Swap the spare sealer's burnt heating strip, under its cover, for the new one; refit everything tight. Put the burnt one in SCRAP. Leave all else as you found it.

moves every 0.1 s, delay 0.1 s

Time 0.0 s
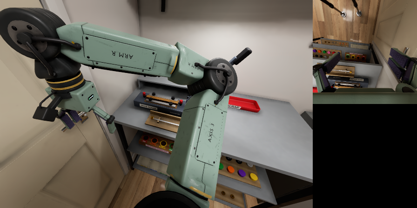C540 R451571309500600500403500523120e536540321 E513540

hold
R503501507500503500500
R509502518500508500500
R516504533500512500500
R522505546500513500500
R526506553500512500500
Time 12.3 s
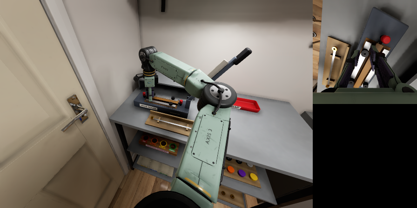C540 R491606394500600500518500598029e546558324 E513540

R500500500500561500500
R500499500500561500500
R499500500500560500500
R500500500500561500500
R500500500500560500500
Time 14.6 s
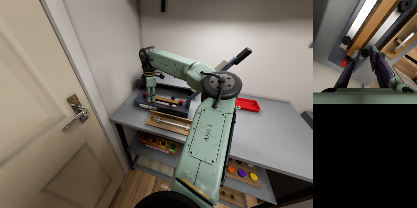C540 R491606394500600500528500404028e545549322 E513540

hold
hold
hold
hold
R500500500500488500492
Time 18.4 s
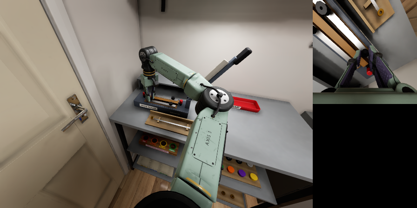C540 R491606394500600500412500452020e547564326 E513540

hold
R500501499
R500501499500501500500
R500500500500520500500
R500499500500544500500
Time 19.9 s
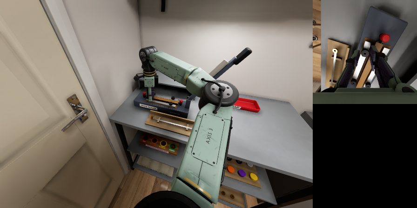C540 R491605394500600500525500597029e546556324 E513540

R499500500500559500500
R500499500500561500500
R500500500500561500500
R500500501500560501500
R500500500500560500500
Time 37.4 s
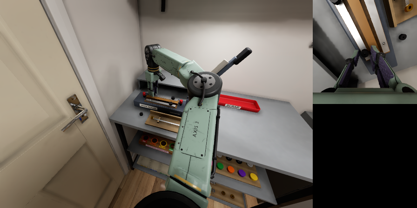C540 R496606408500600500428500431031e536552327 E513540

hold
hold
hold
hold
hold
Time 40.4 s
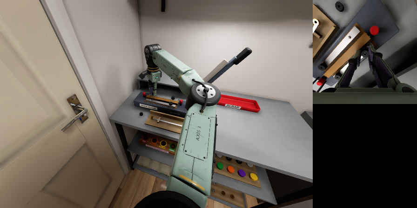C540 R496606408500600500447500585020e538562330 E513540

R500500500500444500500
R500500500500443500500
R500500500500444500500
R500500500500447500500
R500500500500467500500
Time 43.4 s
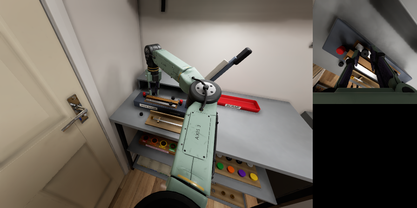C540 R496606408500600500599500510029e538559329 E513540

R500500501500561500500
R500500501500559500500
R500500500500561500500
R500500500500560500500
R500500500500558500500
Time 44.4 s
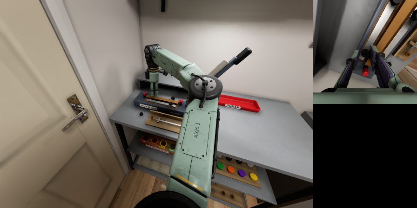C540 R496606408500600500512500401029e537555328 E513540

R500500500500500500485
hold
hold
hold
hold
hold
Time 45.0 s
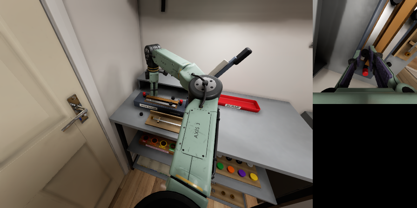C540 R496606408500600500512500401020e537555328 E513540

R500500500500496500492
R500499500500477500500
R500499500500456500500
R500499500500446500500
R500499500500445500500
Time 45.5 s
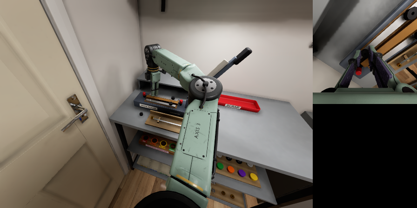C540 R496606408500600500560500420020e537556328 E513540

R500499500500444500500
R500499500500445500500
R500499500500444500500
R500499500500444500500
R500498500500444500500
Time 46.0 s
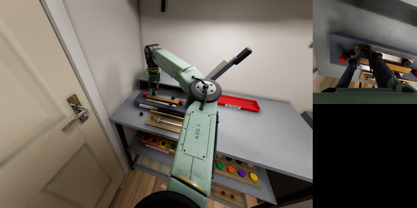C540 R496606408500600500600500500020e538558329 E513540

R500498500500444500500
R500498500501444500500
R500498500501445500500
R500498500500444500500
R500498500500445500500
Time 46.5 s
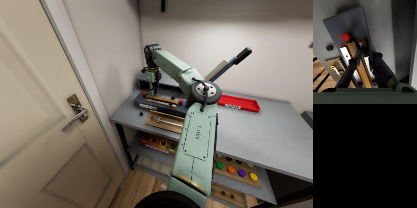C540 R496606407500600500542500591020e538561329 E513540

R500498500500445500500
R500498500500445500500
R500497500500445500500
R500497500500443500500
R500497500500444500500
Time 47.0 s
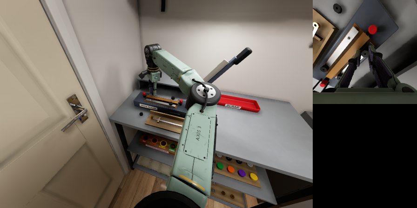C540 R496606407500600500444500583020e538562329 E513540

R500497500500444500500
R500497500500445500500
R500497500500445500500
R500497500500444500500
R500497500500449500500
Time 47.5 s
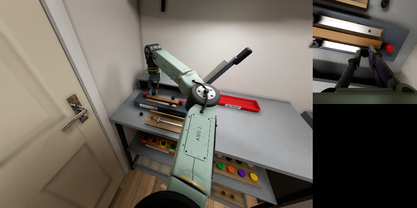C540 R496606408500600500400500495020e538563330 E513540

R500497500500467500500
R500497500500488500500
hold
hold
R500499500
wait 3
R500499500500500500510
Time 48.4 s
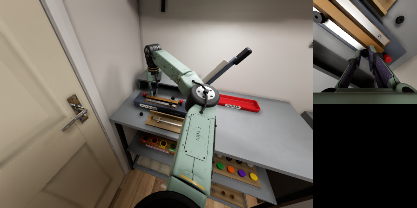C540 R496606408500600500406500467020e538564330 E513540

R500499500500500500509
hold
hold
R500501499500509500500
R500500499500532500500
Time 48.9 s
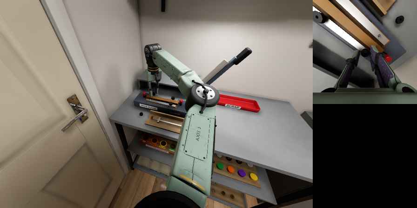C540 R496606408500600500404500471029e538563330 E513540

R500499500500552500500
R500500500500558500500
R500500500500561500500
R500500500500561500500
R500500500500561501500
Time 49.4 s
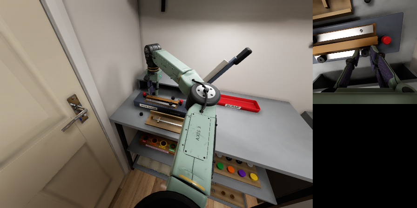C540 R496605408501600500427500568029e538562330 E513540

R500501499500560501500
R500500499500561500500
R499500500500560500500
R499500501500561500500
R500500500500561500500
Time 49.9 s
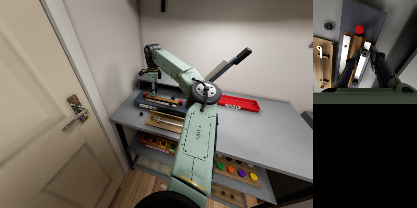C540 R496606408500600500529500596029e538560329 E513540

R500500500500561500500
R500500500500561500500
R500500500500561501500
R500500500500561501500
R500500501500560500500
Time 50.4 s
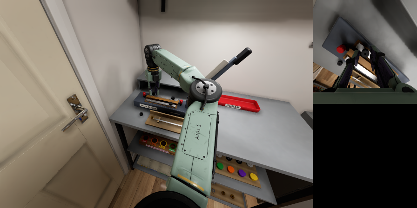C540 R496606408500600500599500516029e538558328 E513540

R500500501500561500500
R500500500500560500500
R500500500500561500500
R500500500500551500500
R500500500500529500500
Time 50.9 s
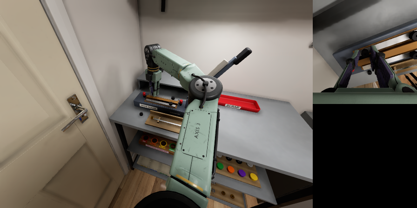C540 R496606408500600501562500421029e537555328 E513540

hold
hold
R500500500500500500485
hold
hold
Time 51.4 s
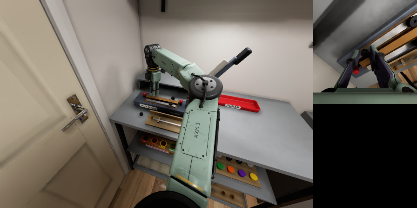C540 R496606408500600500555500416022e537554328 E513540

hold
hold
hold
R500500500500498500492
R500499500500480500500
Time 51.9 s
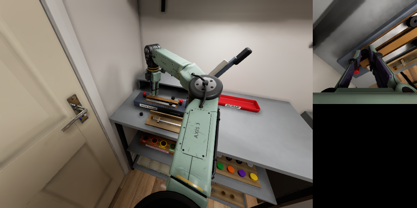C540 R496606408500600501556500417020e537555328 E513540

R500499500499456500500
R500499500500443500500
R500499500500440500500
R500499500500441500500
R500499500500440500500
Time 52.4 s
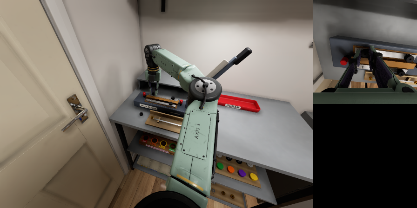C540 R496606408500600500599500489020e537557328 E513540

R500498500500440500500
R500498500500439500500
R500498500500439500500
R500498500500440500500
R500498500500440501500
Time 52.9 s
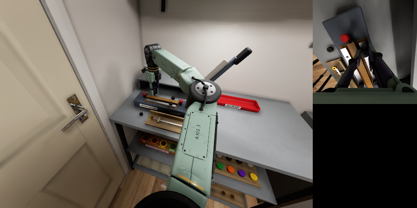C540 R496606408500600500544500590020e538560329 E513540

R500498500500441501500
R500498500500440500500
R500497500500439500500
R500497500500439500500
R500497500500440500500
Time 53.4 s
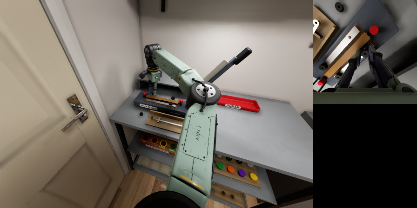C540 R496606407500600500438500579020e538561329 E513540

R500497500500440500500
R500497500500439500500
R500497500500439500500
R500497500500441501500
R500497500500459501500
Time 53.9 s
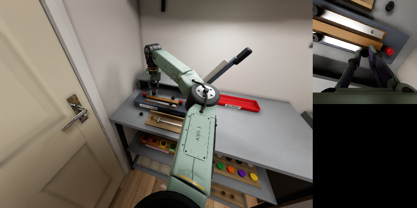C540 R496606408500600500402500481020e538563330 E513540

R500497500500483500500
hold
hold
R500499500500500500500
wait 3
R500499500500500500510
R500499500500500500509
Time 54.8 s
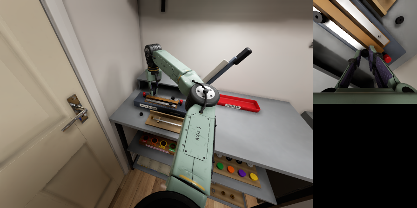C540 R496606408500600500406500466020e538563330 E513540

hold
hold
hold
R500501499500514500500
R500500500500537500500
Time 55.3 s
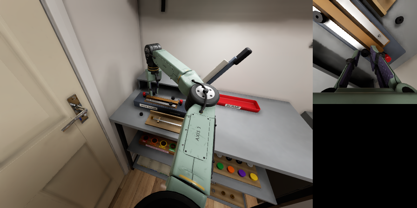C540 R496605408500600500406500466029e538563330 E513540

R500499500500552500500
R500499500500556500500
R500500500500557500500
R500501500500555500500
R500501499500556500500
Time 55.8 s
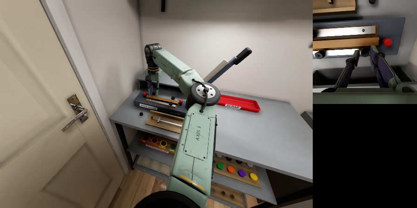C540 R496605408500600500419500559029e538562329 E513540

R500500499500556500500
R500499500500557500500
R500500500500555500500
R499500500500556500500
R499500500500556500500
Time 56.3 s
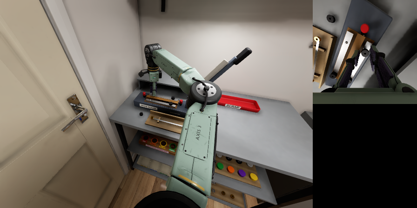C540 R496606408500600500509500600029e538560329 E513540

R500500500500556500500
R500500500500555500500
R500500500500556500500
R500500501500556500500
R500500501500556500500
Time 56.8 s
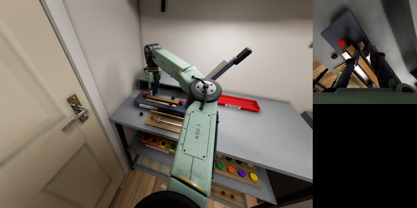C540 R496605408500600500585500552029e538558329 E513540

R500500500500556500500
R500500500500555500500
R500500500500556500500
R500500500500542500500
R500500500500520500500
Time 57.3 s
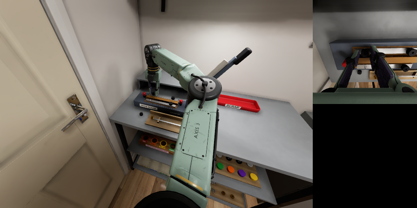C540 R496606408500600500589500454029e537555328 E513540

hold
hold
R500500500500499500485
hold
hold
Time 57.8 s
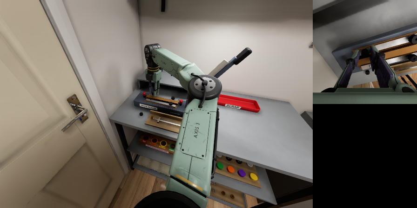C540 R496606408500600500579500439028e537555328 E513540

hold
hold
hold
R500500500500500500492
R500500500500486500500
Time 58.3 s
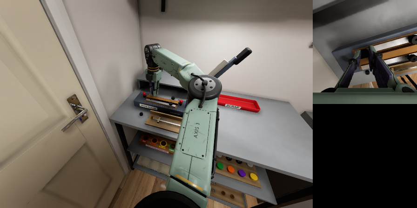C540 R496606408500600500579500439020e537555328 E513540

R500500500500464500500
R500500500500449500500
R500500500500444500500
R500499500500443500500
R500499500500443500500
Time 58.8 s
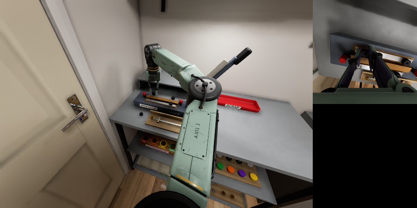C540 R496606408500600500600500509020e537557328 E513540

R500499500500443500500
R500499500500444501500
R500499500500445501500
R500499500500444500500
R500498500500444500500
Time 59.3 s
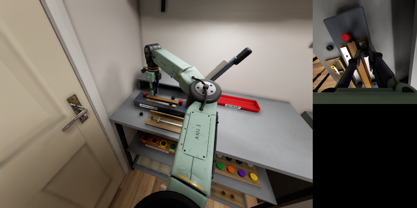C540 R496605408500600500542500591020e538559329 E513540

R500498500500444500500
R500498500500444500500
R500498500500444500500
R500498500500445500500
R500498500500443500500
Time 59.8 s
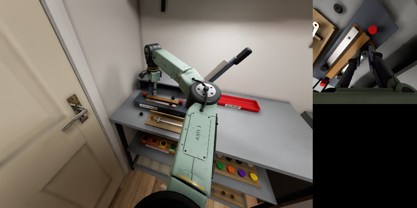C540 R496605408500600500444500583020e538561329 E513540

R500498500500443500500
R500497500500444500500
R500497500500444500500
R500497500500444500500
R500499500500458500500
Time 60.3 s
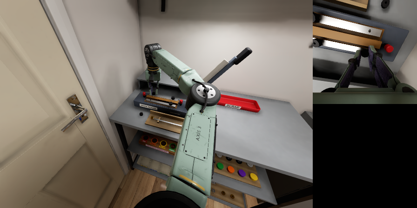C540 R496605408500600500400500493020e538562330 E513540

R500502500500481500500
R500501500
hold
hold
R500496500500503500500
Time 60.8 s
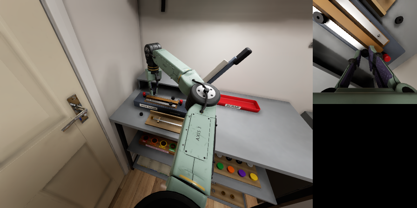C540 R496605408500600500406500466020e538562330 E513540

R499489499500507500500
R492483494500521500500
R482481486499539500500
R473485479499551500500
R468493475500555500500
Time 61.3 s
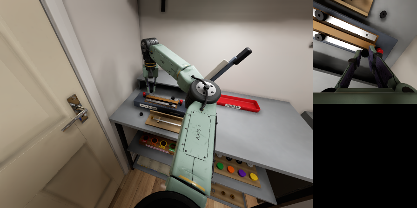C540 R489597402500600500402500518020e537558329 E513540

R467499475500555500500
R467500475499554501500
R466501474499554501500
R466501474500555500500
R470508477500555500500
